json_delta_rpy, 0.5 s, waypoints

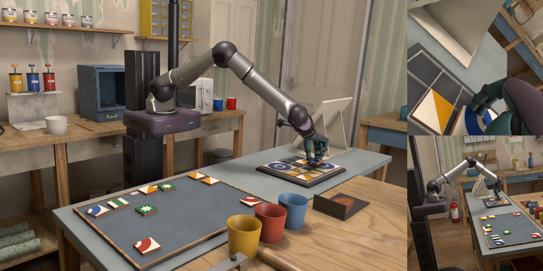R 627 346 906, 14 11 -98, 1 99 12, 42, tips 15 17 124, 24 74 126, 7 75 126, -10 43 56, -22 42 51. Base. Camera 1239 -850 1311, -71 66 -24, 68 73 3

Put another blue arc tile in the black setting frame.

{"arm": {"position": {"x": -3.8, "y": -1.5, "z": -12.9}, "rotation": {"roll": -0.1, "pitch": 0.8, "yaw": 0.0}, "grip": 0.29, "thumb": {"thumb_x": 0.8, "thumb_y": 12.5, "thumb_z": -2.0}, "index": {"index_x": -0.8, "index_y": -6.9, "index_z": -1.0}, "middle": {"middle_x": -0.7, "middle_y": -6.6, "middle_z": -1.5}, "ring": {"ring_x": -0.1, "ring_y": 0.3, "ring_z": 0.0}, "little": {"little_x": 0.4, "little_y": 0.0, "little_z": -0.1}}}
